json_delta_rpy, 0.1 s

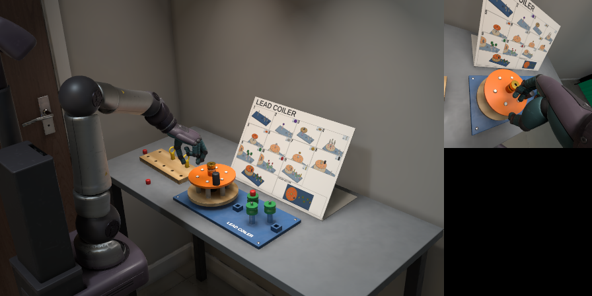R 454 95 961, 1 0 -100, 77 -64 1, 31, tips 15 24 124, 24 70 125, 7 70 125, -10 40 66, -22 39 59. Base. Camera -456 -1109 1733, 59 68 -44, 74 -67 -5

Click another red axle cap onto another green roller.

{"arm": {"position": {"x": -3.2, "y": 21.9, "z": -8.8}}}
